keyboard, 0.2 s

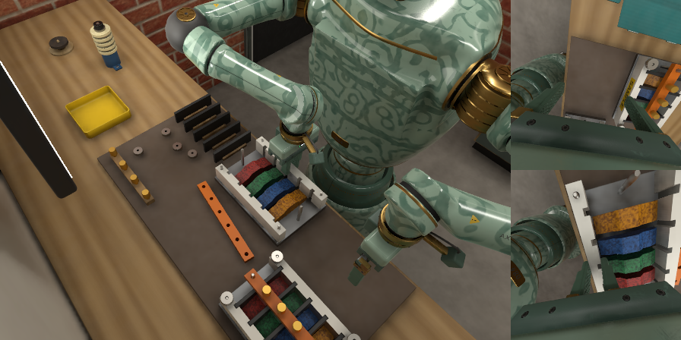R 89 720 512, 0 100 0, -77 0 -64, 20. L 227 641 249, 0 100 0, -77 0 -64, 110. Base. Camera 1597, 1 82 57, 100 -1 0

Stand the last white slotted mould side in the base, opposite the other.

R> f6 x7
